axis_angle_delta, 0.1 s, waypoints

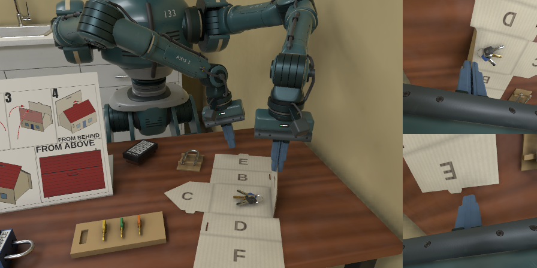R 337 182 32, 11 24 -96, -39 -88 -27, 0. L 575 194 105, -1 -2 -100, -41 -91 2, 1. Base. Camera 1077 -114 482, -85 24 -47, 27 96 -2

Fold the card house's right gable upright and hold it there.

right position: -0.1 0.0 -1.4; rotation: 0.92 -0.24 -0.31 0.1; gripper: 0.0
left position: 0.0 0.1 0.0; rotation: -0.74 0.44 0.50 0.4; gripper: 0.1
base: 0.0 0.1 0.0
